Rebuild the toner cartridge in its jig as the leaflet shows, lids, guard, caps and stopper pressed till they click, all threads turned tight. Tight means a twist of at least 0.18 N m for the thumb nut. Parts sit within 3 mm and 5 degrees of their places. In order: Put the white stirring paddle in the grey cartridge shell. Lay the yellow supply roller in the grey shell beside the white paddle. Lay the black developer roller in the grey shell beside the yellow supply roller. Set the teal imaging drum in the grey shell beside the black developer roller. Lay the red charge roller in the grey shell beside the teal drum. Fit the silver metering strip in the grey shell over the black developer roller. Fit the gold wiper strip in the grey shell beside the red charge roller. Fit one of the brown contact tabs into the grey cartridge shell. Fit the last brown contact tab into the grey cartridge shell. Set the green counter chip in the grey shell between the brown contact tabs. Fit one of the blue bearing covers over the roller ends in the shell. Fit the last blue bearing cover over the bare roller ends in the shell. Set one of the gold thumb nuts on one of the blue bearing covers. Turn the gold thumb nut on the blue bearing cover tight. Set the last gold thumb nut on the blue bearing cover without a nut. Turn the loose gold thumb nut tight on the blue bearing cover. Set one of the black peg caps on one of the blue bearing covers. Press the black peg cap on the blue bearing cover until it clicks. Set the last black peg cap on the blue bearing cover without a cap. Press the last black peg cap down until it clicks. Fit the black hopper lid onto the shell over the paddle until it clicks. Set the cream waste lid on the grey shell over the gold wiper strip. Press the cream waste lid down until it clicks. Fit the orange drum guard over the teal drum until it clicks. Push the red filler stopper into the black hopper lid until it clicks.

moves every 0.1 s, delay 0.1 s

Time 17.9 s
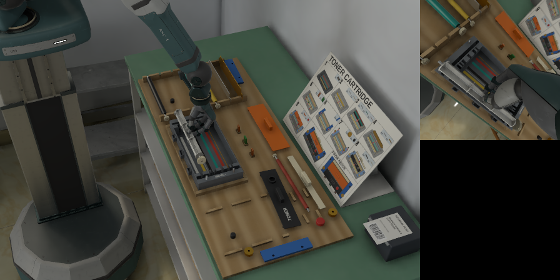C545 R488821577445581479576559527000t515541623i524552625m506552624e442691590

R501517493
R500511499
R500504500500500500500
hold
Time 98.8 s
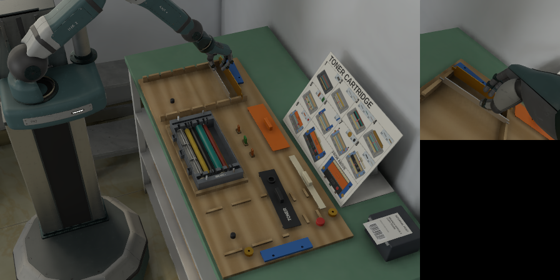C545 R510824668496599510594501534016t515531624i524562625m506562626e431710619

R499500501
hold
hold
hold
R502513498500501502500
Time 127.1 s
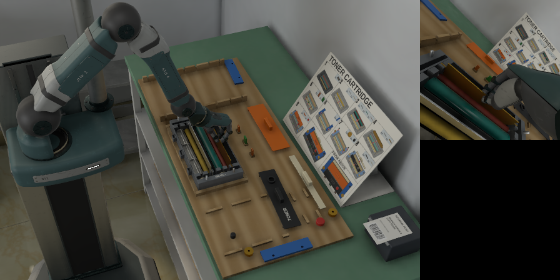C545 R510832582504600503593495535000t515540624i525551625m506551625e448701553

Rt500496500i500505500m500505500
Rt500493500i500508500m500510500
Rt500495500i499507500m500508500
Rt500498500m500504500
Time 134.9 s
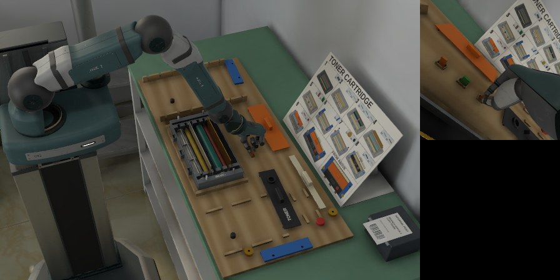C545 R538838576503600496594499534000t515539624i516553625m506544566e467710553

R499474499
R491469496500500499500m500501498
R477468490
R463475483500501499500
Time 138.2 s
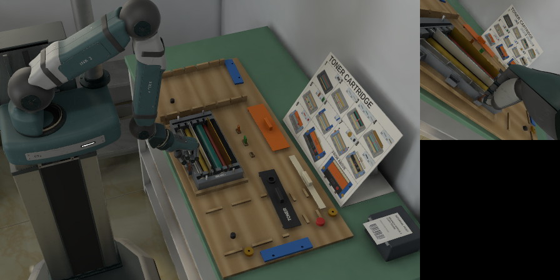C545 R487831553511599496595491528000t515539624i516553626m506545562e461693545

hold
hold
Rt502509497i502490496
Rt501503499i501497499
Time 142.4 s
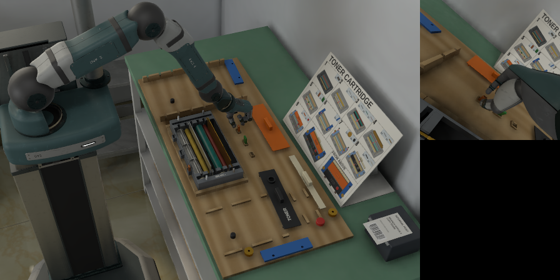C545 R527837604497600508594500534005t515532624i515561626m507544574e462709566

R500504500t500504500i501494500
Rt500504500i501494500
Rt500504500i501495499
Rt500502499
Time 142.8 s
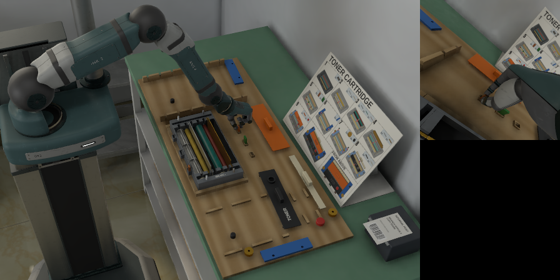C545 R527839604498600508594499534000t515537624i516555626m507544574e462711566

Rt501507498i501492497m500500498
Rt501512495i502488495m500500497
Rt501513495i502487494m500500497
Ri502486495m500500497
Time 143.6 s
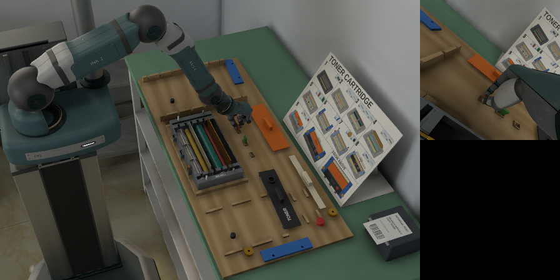C545 R527839604498600508594499534000t515538624i516553626m507544569e462711566

R499499499m500500497
R499494499
R500488500m500500497
R499478500
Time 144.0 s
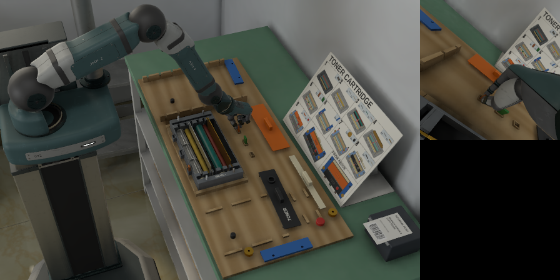C545 R527838604498600508594499534000t515538624i516553626m507544566e462710566

R497471498
R485468491m500501499
R471470482501501499500
R461479475
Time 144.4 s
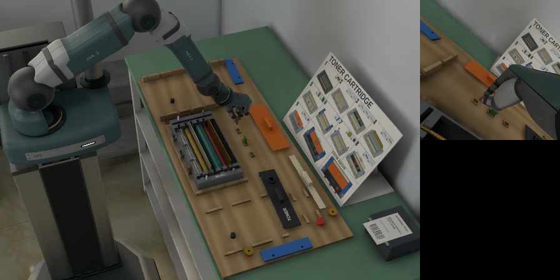C545 R526828603498600508594499534000t515538624i516553626m507544563e458700564

R456489471501501499500
R454496470500501499500
R453499470500502499500
R453500469501502499500
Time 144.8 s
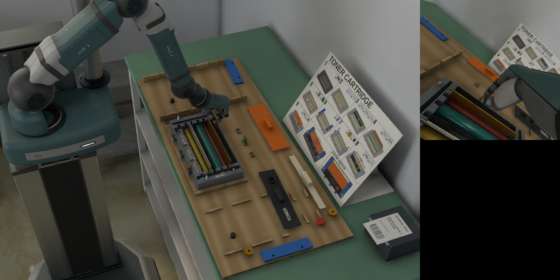C545 R509821593501600510594496533000t515538624i516553626m507545563e452687560

R454500470501502498500
R456501471
R460503474500502499500
R472507482
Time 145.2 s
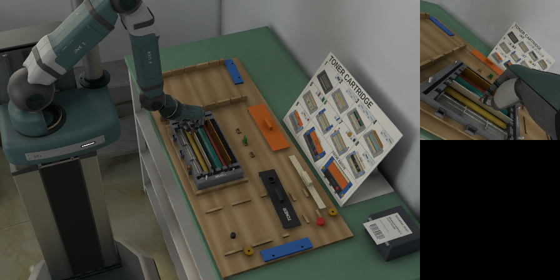C545 R487820578504599511595493530000t515538624i516553626m507545563e450683557

R484511490500501500500
R494509496
hold
hold
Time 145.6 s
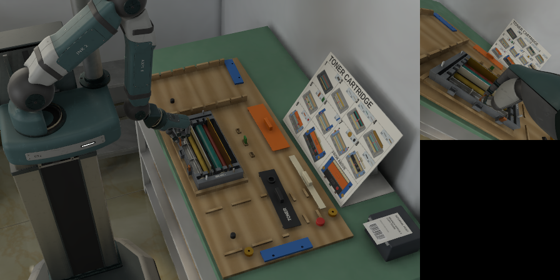C545 R479824573505599511596492528000t515538624i516553626m507545563e453686557

hold
R500500500 B496500500
B484500500
B469500500
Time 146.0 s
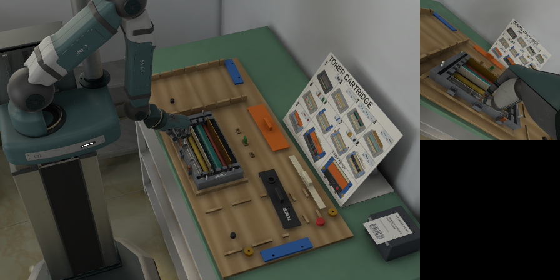C545 R479824573505599511596492528000t515538624i516553626m507545563e452686557

B462500500
B466500500
B480500500
R501500496
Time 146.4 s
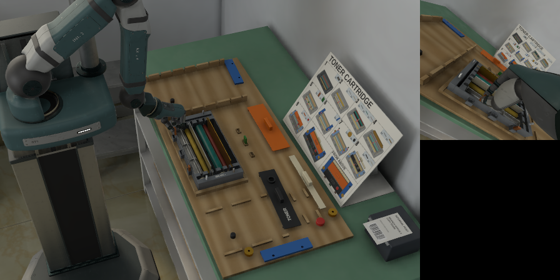C545 R474824586505599511596492528000t515538624i516553626m507545563e448686570

hold
hold
hold
hold
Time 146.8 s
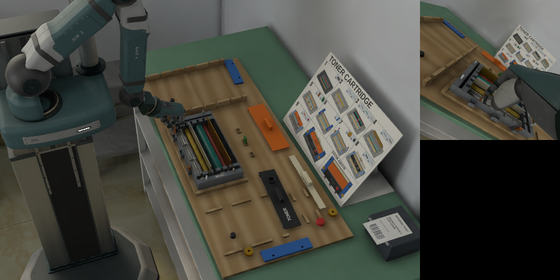C545 R474824588505599511596492528000t515538624i516553626m507545563e447686571

hold
hold
hold
hold
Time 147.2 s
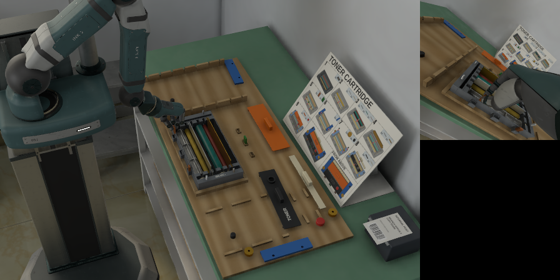C545 R473824588505599511596492528000t515538624i516553626m507545563e447686571

R499504503500500501500
R498507506500499503500
R499508506
R499506503
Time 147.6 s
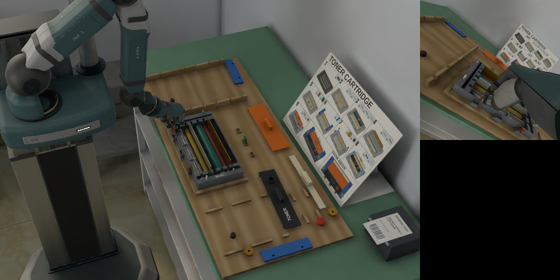C545 R473825589503599511596494529000t515538624i516553626m507545563e448687573

hold
R500501500
hold
hold
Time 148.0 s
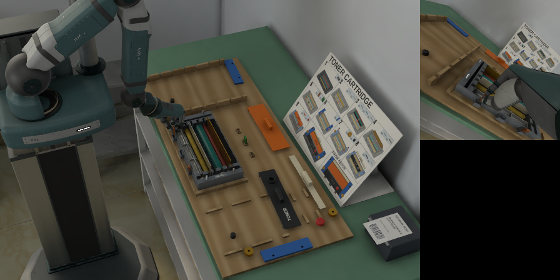C545 R473827590502599511596495529000t515538624i516553626m507545563e448688573

hold
R500502499
R500504499
R500505500
R500505500
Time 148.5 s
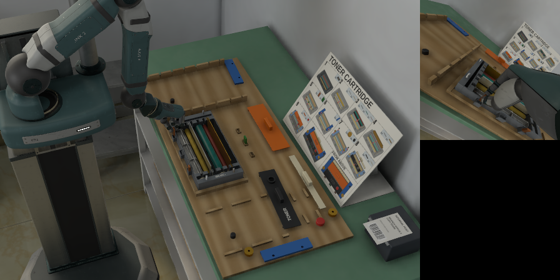C545 R473828590502599511596495529000t515538624i516553626m507545563e449689574

R499506500
R499506500
R500505500
R500504500
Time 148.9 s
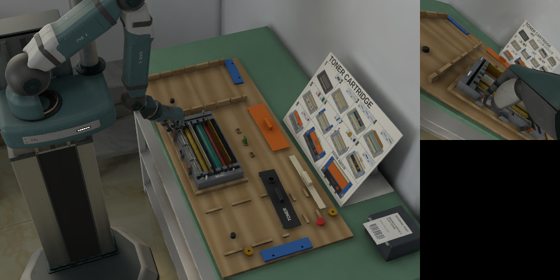C545 R473831590502599511596495529000t515538624i516553626m507545563e450692574

R500503500
hold
hold
hold
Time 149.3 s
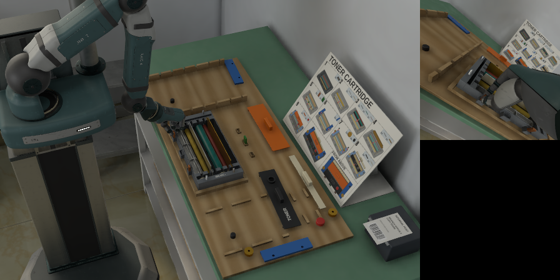C545 R473832590502599511596495529000t515538624i516553626m507545563e451693575

Rt501506498i501493498
Rt499500500i500499500
Rt500498500i500502500
Rt500496500i499504499
Rt501494500i499509499m500499503
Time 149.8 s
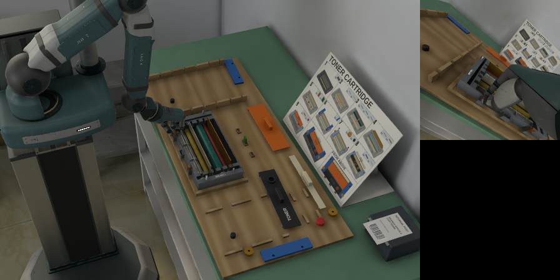C545 R473832590502599511596495529000t515537624i516554626m507545563e451693575

Rm500499507
Rt500499500i499505500m500499508
Ri500501500
Rm499501503
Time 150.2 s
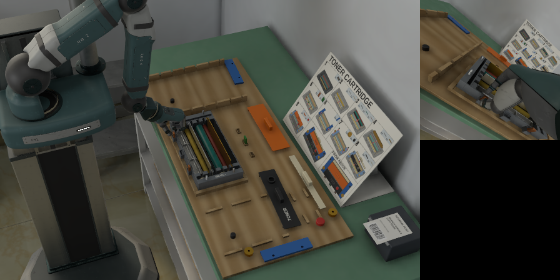C545 R473832590502599511596495529006t515531624i515562625m507543569e451693575

Rm500500502
Rm500500502
Rm500500502
hold
R500497499
R500492499
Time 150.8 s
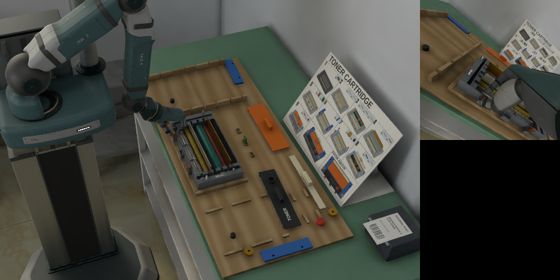C545 R473832590502599511596495529005t515532624i516561625m506544573e451693575

R502486500t500498500i500502500
R505482500
R517484500498500500500
R535491501497500500500
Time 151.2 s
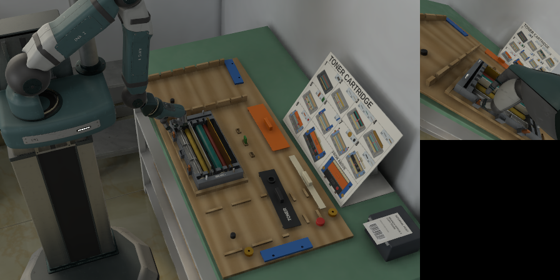C545 R474826590502599511596495529007t515531624i516562625m506544574e448688573

R547497502496500500500
R551501501496500500500
R551503500496499500500
R551503500496499500500
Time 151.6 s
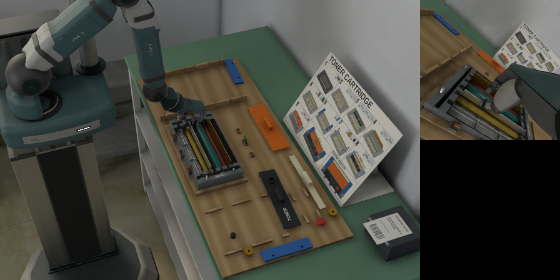C545 R489824590502600506596496529008t515531624i516563625m506544574e449687569

R551503500496498500500
R551503500496498499500
R549503500496498499500
R546503500496498500500
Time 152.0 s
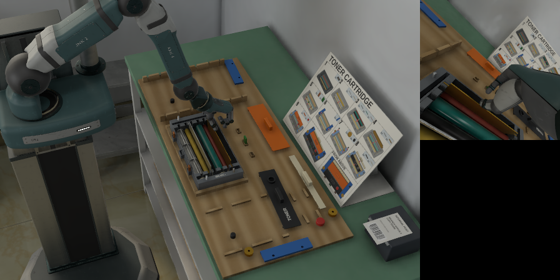C545 R514826591502600499595499532008t515531624i516563625m506544574e454693567

R538503500497498500500
R528502500498499499500
R517500500499499499500
R507500499
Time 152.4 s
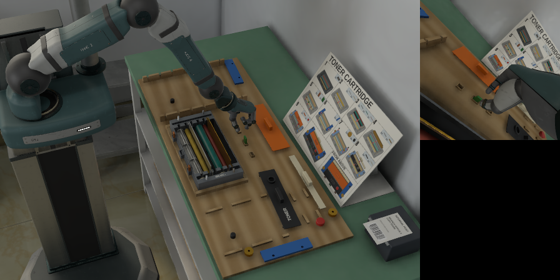C545 R531828591501600495594501534008t515531624i516563625m506544574e458701567

hold
R500500500
hold
R499506500500500499500
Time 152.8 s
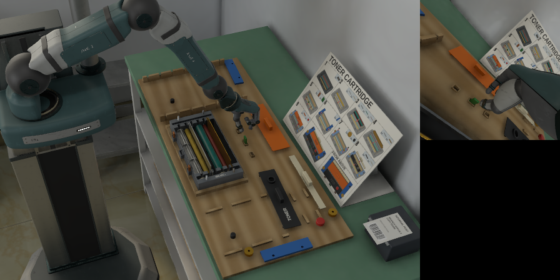C545 R533828591502600494594500535008t515531624i516563625m506544574e459702566

R498518500501500498500
R499523500
R500520500
R500513499500500499500t500505500i500496500
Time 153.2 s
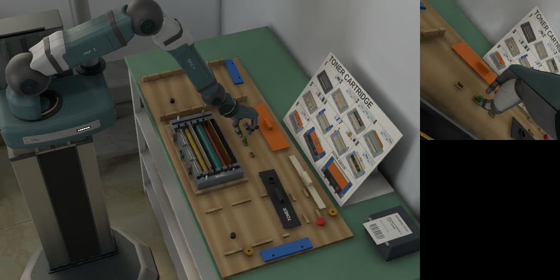C545 R532835591503600495594499535008t515531624i516563625m506544574e461706567

R499509499
R500506500i500496500
Rt500504500i500496500
Rt500504500i500496500
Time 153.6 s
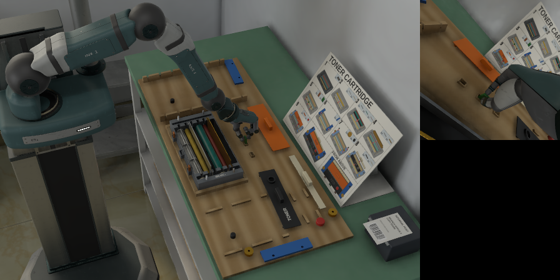C545 R532839591504600495594498535001t515535624i516559625m506544574e462710567

Rt500504500i500496500
Rt500504500i501495500
Rt500501499i500498499
Rt501506498i501494498m500500499
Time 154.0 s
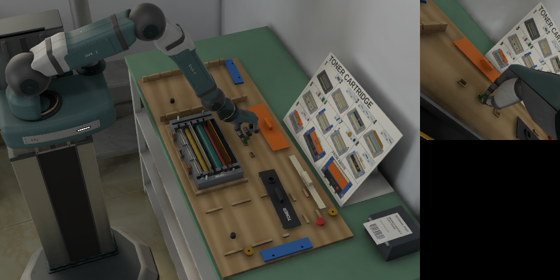C545 R532839591504600495594498535000t515538625i516556626m506544574e462710567

Rt501511496i502490496m500500497
Rt501512495i502488495
Rt501512496i502488495m500500497
Rm500500497
Rm500500497
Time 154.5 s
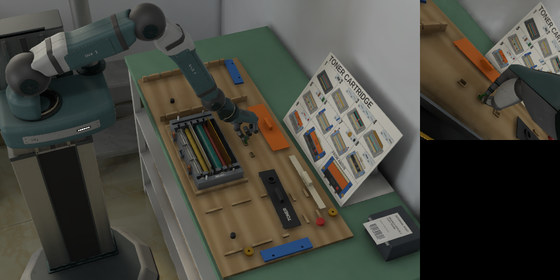C545 R533839591504600495594498535000t515539624i516554625m506544571e462710567

Rm500500497
R499496500
R499491500m500500497
R499484500
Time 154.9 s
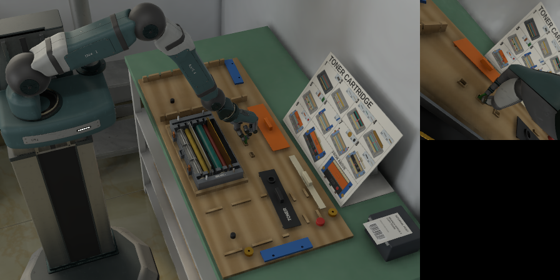C545 R532839591504600495594498535000t515539624i516554625m506544568e462710567

R499475500t502512496m500500497
R492469497
R476469491500501500500
R462476486501501499500m500501498
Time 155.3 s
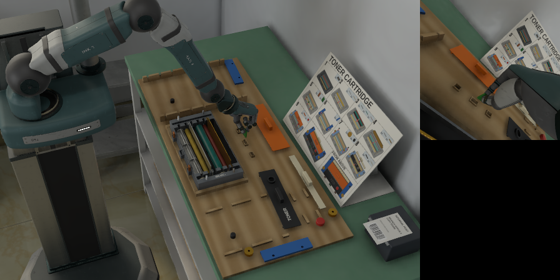C545 R531828590504600495594498535000t515539624i516554625m506544564e459701566

R454486483501501498500
R450496481
R449501481500501499500
R449502481501502499500
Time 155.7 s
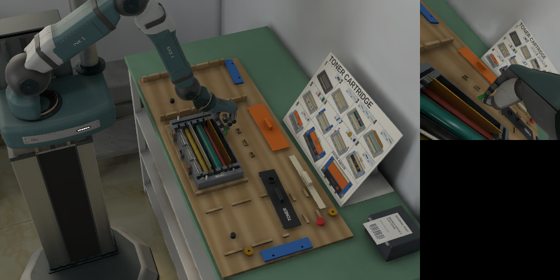C545 R515821584507600496594495533000t515539624i516554625m506545563e452688564

R448502480501502499500
R450503481500501499500
R453503483500501499500
R463507486500501499500
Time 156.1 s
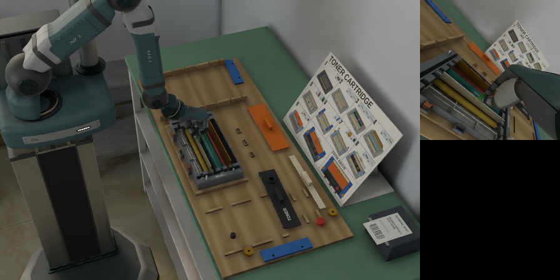C545 R491822575509600497595492531000t515539624i516554625m506545562e449684562

R477512491500501499500
R489511496
R496506498
hold
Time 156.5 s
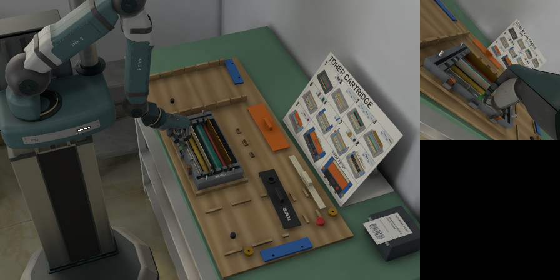C545 R480826571511599497595490530000t515539624i516554625m506545562e452688561

hold
hold
R500501500500500501500
R500503501499499503500
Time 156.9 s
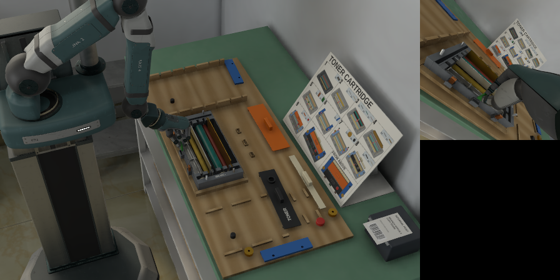C545 R479826571511599497595491530000t515539624i516554625m506545562e452688561

R500504501498499504500
R500505500
R500505500
R500505500
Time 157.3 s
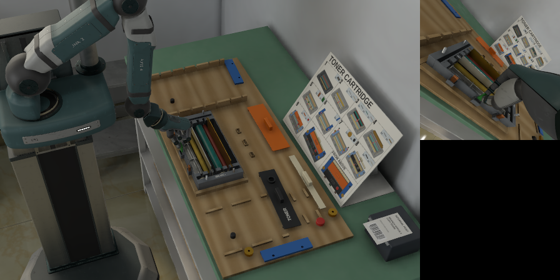C545 R479828571507600496595495531000t515539624i516554625m506545562e452688562

R500505500
R500505500
R500505500
R500505500
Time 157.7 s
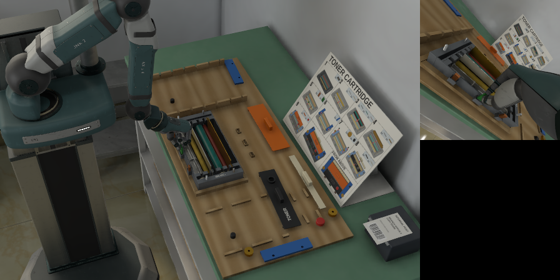C545 R479830571507600496595495531000t515539624i516554625m506545562e454691562

R500504500
hold
hold
hold
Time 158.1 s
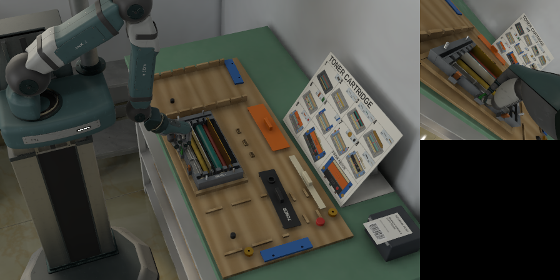C545 R480832571507600496595495531000t515539624i516554625m506545562e455692562

Rt501506498i501494498
Rt501500500i500499500
Rt500498500i500502500
Rt500496500i500504500
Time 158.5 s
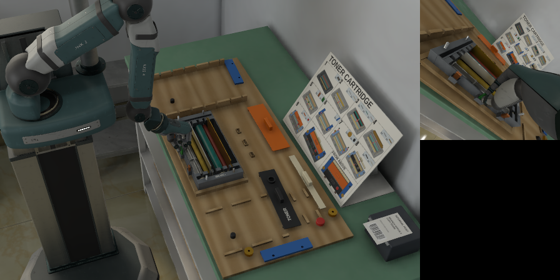C545 R480832571507600496595495531000t515539624i516555625m506545562e455692562

hold
hold
Rt500498500i499502500m500499505
Rt500498500i499502500m500499504
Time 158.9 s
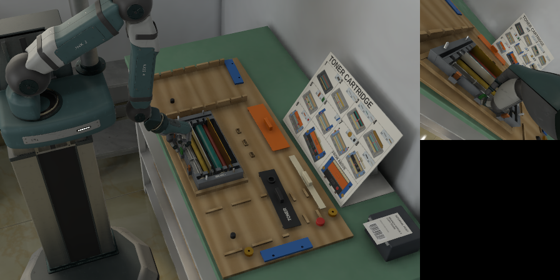C545 R480832571507600496595495531002t515535624i516558625m506545562e455692562

Rm500499507
Rm500500503
Rm500498505
Rm500499504
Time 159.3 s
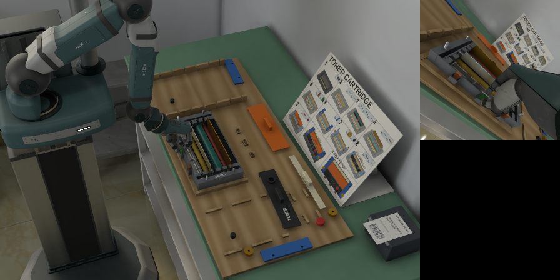C545 R480832571507600496595495531004t515533624i516560625m507544569e455692562

hold
R499497500m500500502
R499494500m500501502
R500489500
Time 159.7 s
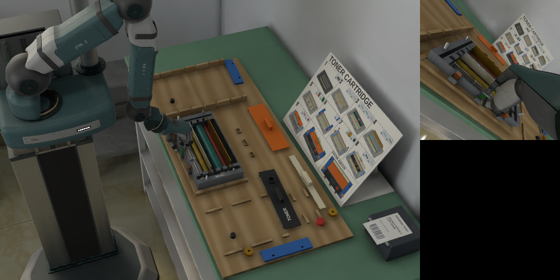C545 R479831571507600496595495531003t515533624i516560625m507543573e455692562

R500484500
R499486500
R500493500
R500498500
